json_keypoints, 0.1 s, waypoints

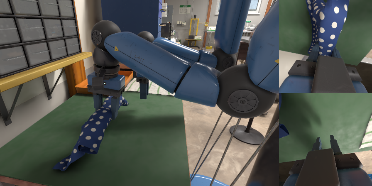R 384 -201 840, 0 0 -100, -16 -99 0, 32. L 494 21 876, 10 -2 -100, -98 16 -10, 41. Base. Camera 367 434 1129, 6 -91 -41, -100 -6 -1
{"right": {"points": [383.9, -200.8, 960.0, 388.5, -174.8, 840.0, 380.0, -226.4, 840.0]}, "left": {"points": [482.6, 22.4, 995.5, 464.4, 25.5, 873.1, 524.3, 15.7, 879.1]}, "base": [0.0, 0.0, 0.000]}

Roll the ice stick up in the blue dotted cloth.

{"right": {"points": [383.4, -200.0, 960.0, 388.4, -174.8, 839.9, 379.9, -226.4, 840.1]}, "left": {"points": [399.5, 36.5, 1043.7, 402.5, 36.1, 921.3, 449.4, 28.4, 932.1]}, "base": [-0.2, -0.4, 0.000]}
